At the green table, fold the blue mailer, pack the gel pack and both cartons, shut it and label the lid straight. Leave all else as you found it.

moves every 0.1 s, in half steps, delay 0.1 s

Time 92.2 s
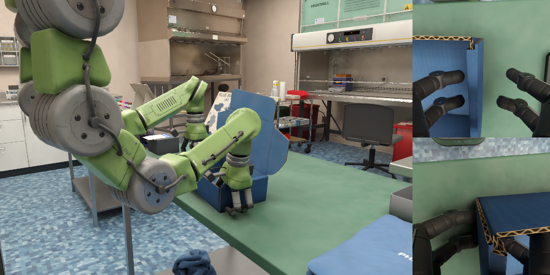C514 R515601452490597520453477586006t518489628i518510626m482511627r482489627e469555385 L490585507500600501452499588052t518540643i518472631m482470631r482529631e428542468

Ri500494498 L540474457491504496500t500497491i500500496m500501496r500499497e518468499
L547490450489504494500t500497494i500500498m500500498r500499499e522488497
L549498447489502492500i500505499m500506499r500495499e522498497
Ri500494497 L551500445489502492500t500497499i500505500m500505500r500495500
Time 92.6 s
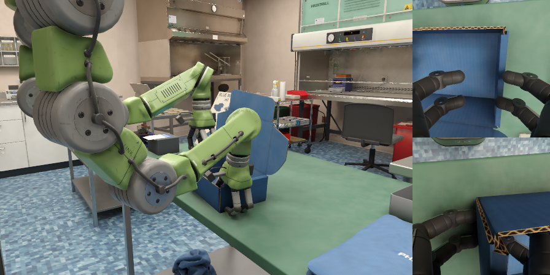C514 R515601452490597520453477585006t518488628i518511627m482511627r482489627e469555385 L498574499503600494454506589044t518532632i518472631m482471631r482527631e431534467

L551498445489504492500t500497500i500505500m500505500r500495500
L551500445489504492500t500495499i500505500m500505500r500495500
L549500444489504492500t500494500i500505500m500505500r500495500
L548500446489504492500t500495500i500505500m500505500r500495500
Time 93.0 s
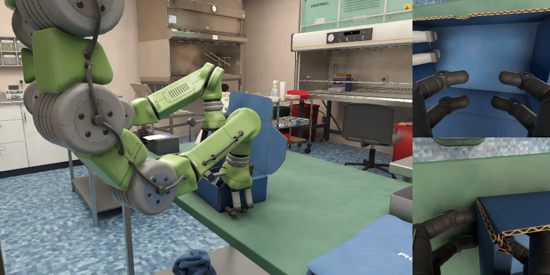C514 R515601452490597520453477585006t518488628i518511627m482511627r482489627e469555385 L509574487508599486457516589033t518527631i518478631m482477631r482520631e437535466

L549500447488504493500t500495500i500505500m500505500r500495500
L549500447488502493500t500496500i500505500m500505500r500495500
L549498447489502492500t500495500i500505500m500505500r500495500
L549498447490504490500t500495500i500505500m500505500r500495500
